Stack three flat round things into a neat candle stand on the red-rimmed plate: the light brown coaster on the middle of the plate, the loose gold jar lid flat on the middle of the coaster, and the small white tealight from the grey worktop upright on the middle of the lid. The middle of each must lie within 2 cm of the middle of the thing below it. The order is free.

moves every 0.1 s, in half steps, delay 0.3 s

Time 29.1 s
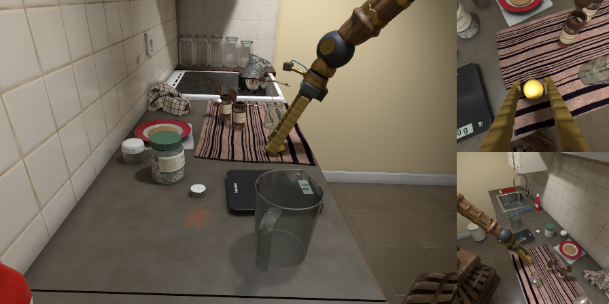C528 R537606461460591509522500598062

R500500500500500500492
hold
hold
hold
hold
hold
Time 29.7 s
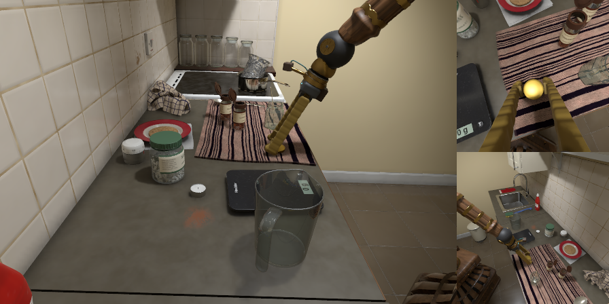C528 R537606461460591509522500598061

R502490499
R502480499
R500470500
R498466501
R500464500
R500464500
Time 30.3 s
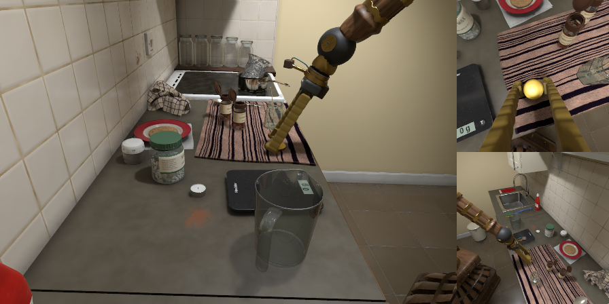C528 R537605461460591509522500598060

R500466500
R500468500
R499470498
R499472498
R500482500
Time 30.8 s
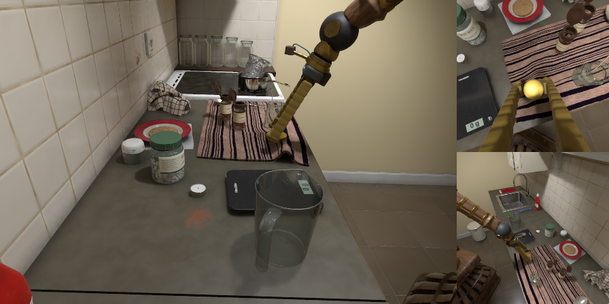C528 R537596461460591509522500598060

hold
hold
hold
hold
hold
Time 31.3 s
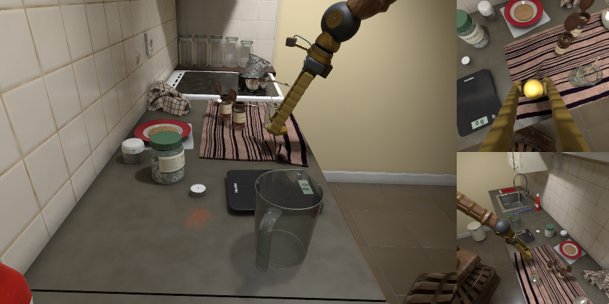C528 R537590461460591509522500598060

R494484501
R483470501
R454462506500498500500
R424464512
R405476514500496500500
R397486516499494503500
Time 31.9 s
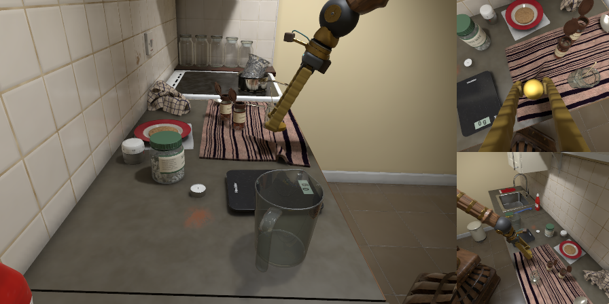C528 R535587461460591509522500598060

R392494516500496504500
R391498519501496506500
R394504520
R395508521500498504500
R395512521500498504500
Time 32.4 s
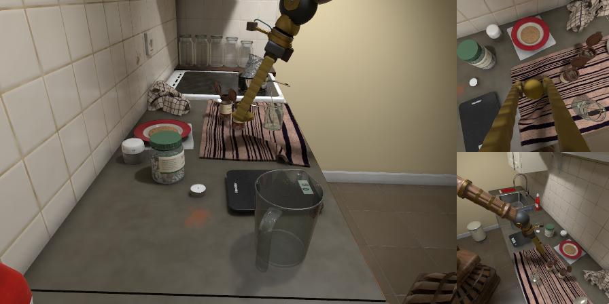C528 R508581465460591508518500598060

R396518523503496505500
R397520525
R398524527
R400526528500500504500
R400530528501498506500
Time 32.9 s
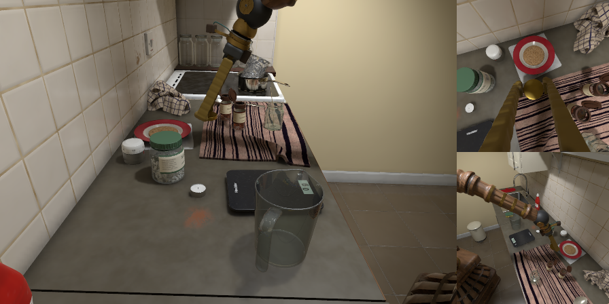C528 R479585471459591507515500599060

R406534525
R414540523
R435538518
R456536510
R476530505
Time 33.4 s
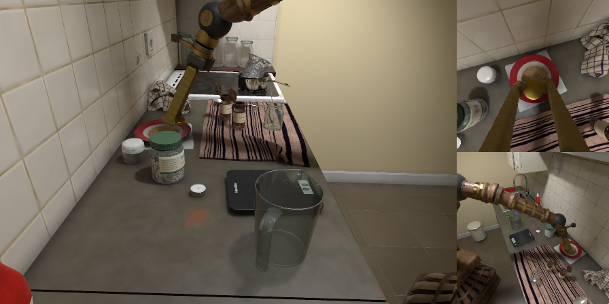C528 R453593478457590506515500599060

R487524504
R495518503
R498512501
hold
hold
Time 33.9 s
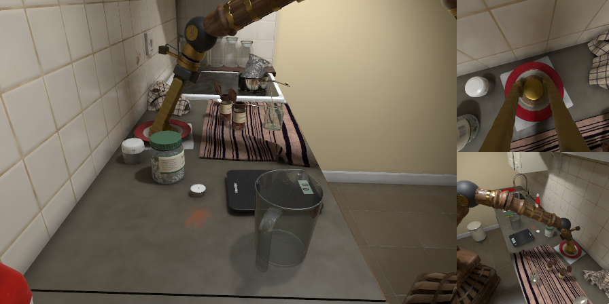C528 R444602481456590507515500599060

hold
R502502499500498500511
hold
hold
hold
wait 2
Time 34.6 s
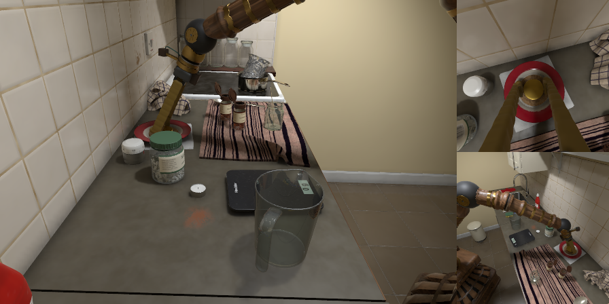C528 R444603481456590506514500599060

hold
hold
R504486498500500500486
R510468493
R528452480
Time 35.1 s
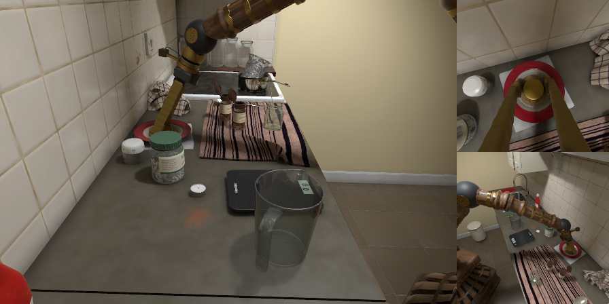C528 R444603481456590506514500599072

R551448462
R568450448500498500500
R575460440499496498500
R577470434499496498500
R577478430498496496500
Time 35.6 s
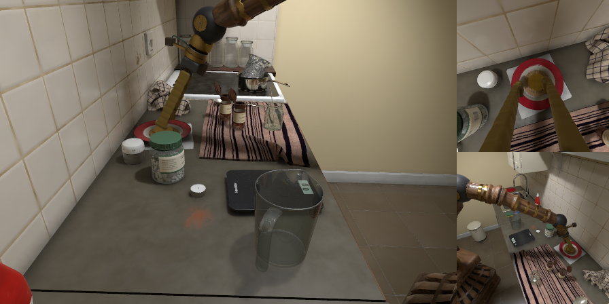C528 R452593475456589507514500599058

R573482425498494496500
R569484423498494496500
R566488420498492496500
R561490413498492496500
R551494407498490496500
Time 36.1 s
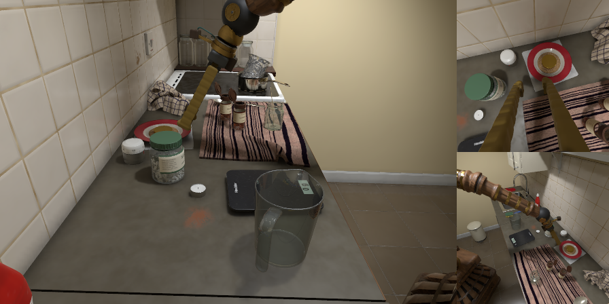C528 R472586456456589505510499600058

R543496404498490496500
R532500400498488496500
R522502398499488498500
R511512397497488499500
R497518397497486499500
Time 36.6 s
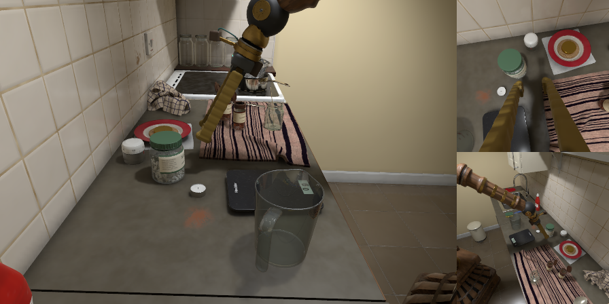C528 R486584432456590502502499600058

R482530407496486497500
R469540422499488498500
R469546444497492499500
R478542468
R488530488498498501500
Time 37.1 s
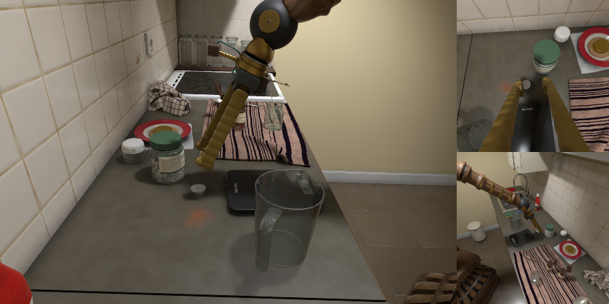C528 R486590405458591497490499600058

hold
R500502500
hold
hold
R499518503
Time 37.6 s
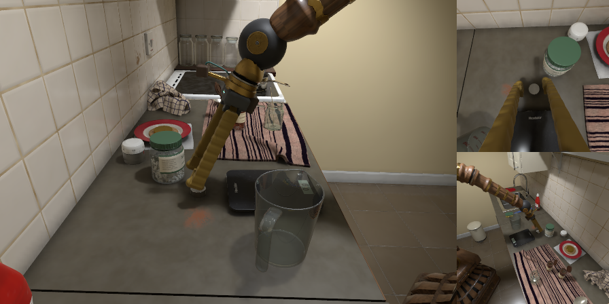C528 R481597399458591495488500599058

R499536503
R499540503
R501530502
R502522499
R500516500
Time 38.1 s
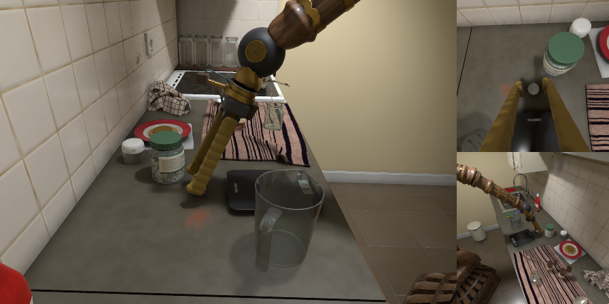C528 R481602399458591495487500599058

hold
hold
hold
R500500500500500500476
hold
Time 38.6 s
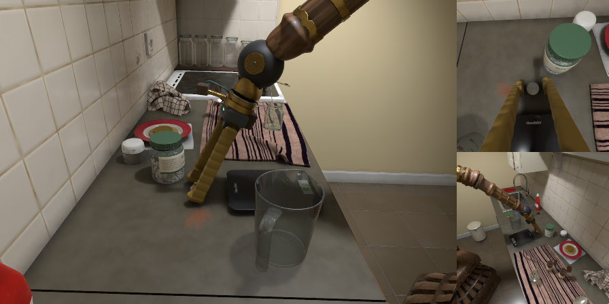C528 R481607400458590495488500599058

hold
hold
hold
hold
hold
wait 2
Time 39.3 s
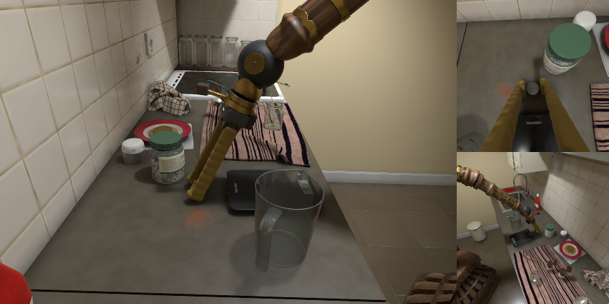C528 R481607400458590495488500599038

R500498500500500500495
hold
hold
hold
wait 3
R504484505
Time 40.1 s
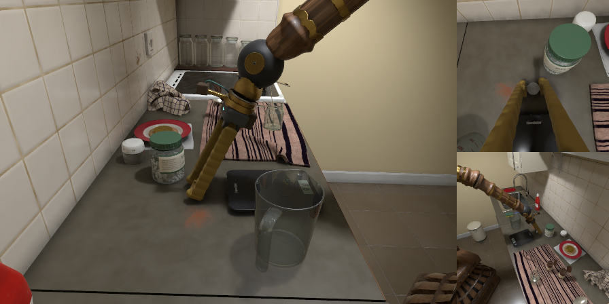C528 R481607400458590495488500599036

R511466515500502500500
R523450540500506500500
R531444565500508500500
R528446586500510500500
R519456600502512499500
R501464604502514499500
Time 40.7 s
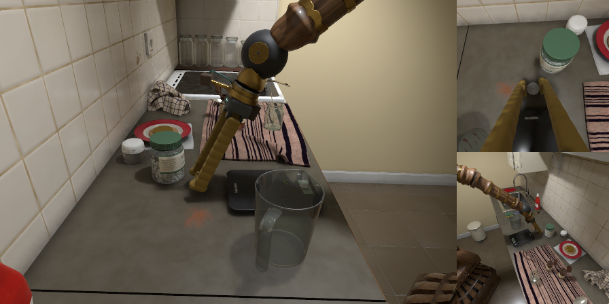C528 R484601404457590496490500599036

R481470604503514501500
R465476603503512501500
R453480602503512501500
R445484597501510502500
R438488592502510504500
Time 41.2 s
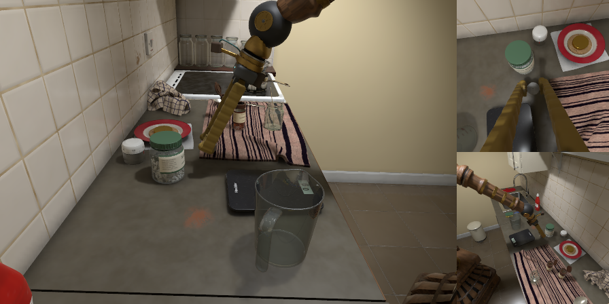C528 R486589429457590499500501600036

R432494590504508503500
R428500585504508503500
R424508583502506504500
R423514579502506504500
R422526573502506504500
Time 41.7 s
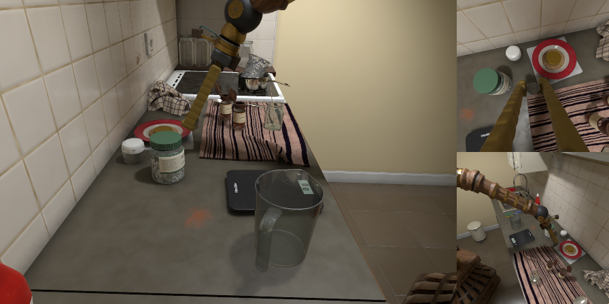C528 R471585455457590503508500600036

R426534564
R442538550502502504500
R460538532502502504500
R476532518
R488526508
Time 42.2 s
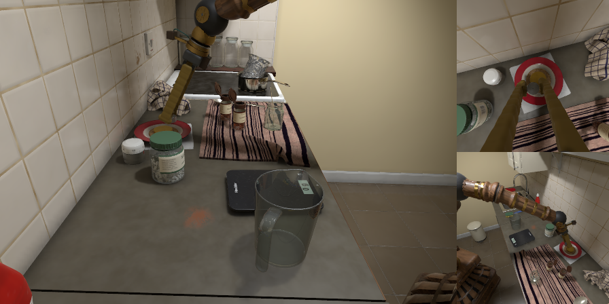C528 R451591476457590505513500599036

R496520502
R498514501
R500506500
hold
hold
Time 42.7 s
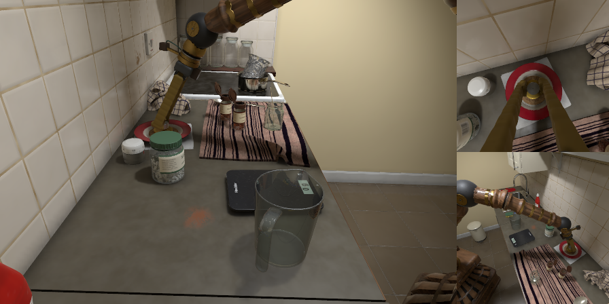C528 R444599481456589506514500599036

hold
R500500500500500500514
hold
hold
hold
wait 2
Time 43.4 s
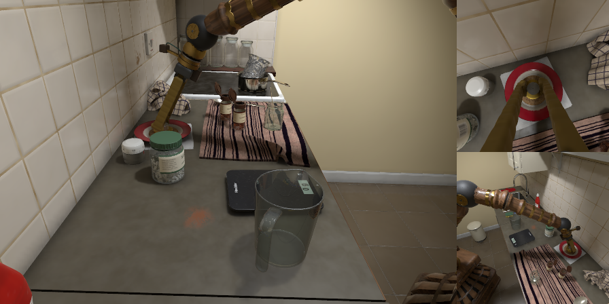C528 R444600481456589507514500599037

R500488500
R502468499
R507446497500500500540
R516426492500500500540
R528414489500500500540
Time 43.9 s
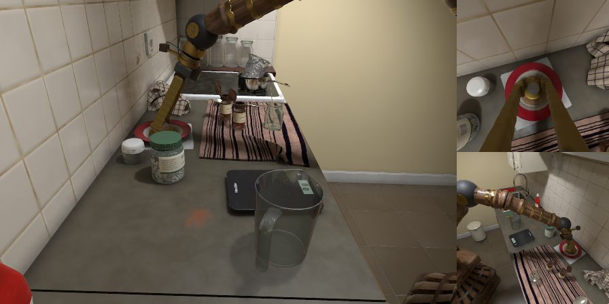C528 R444599481456589507514500599050

R539412484500500500540
R546424480499500498540
R550432480499500498540
R545446483500500500540
R535462485500500500537
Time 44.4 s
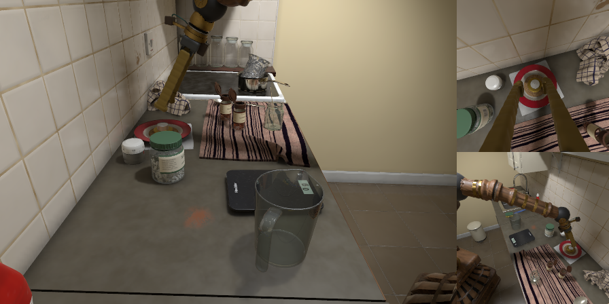C528 R451578478455589507514500599061

R522480490
hold
R502498499
hold
hold
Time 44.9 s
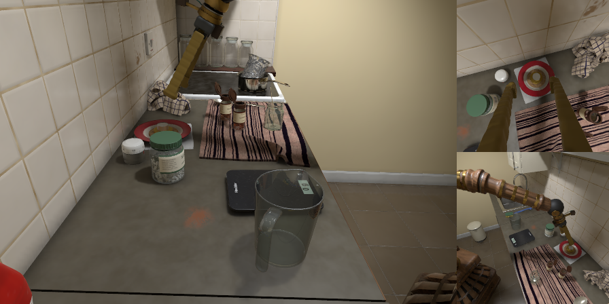C528 R460567474455589507514500599105

hold
hold
hold
hold
hold
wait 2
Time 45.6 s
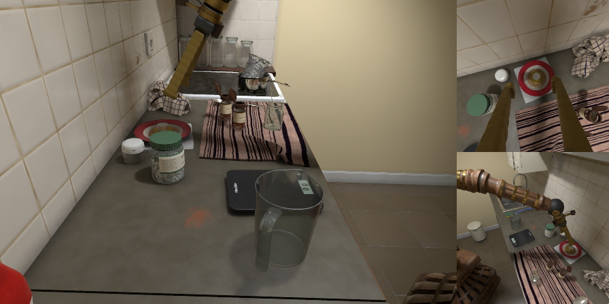C528 R460567474456589507514500599111

hold
hold
hold
hold
hold
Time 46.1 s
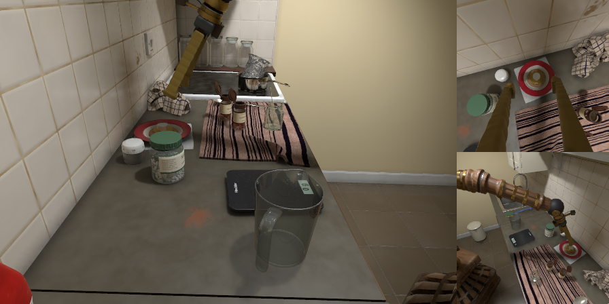C528 R460567474456589507514500599111

hold
hold
hold
hold
hold
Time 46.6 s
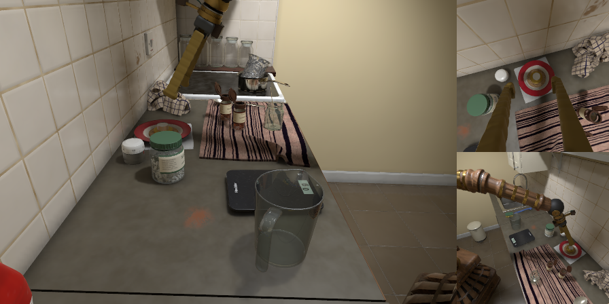C528 R460567474456589507514500599111

done
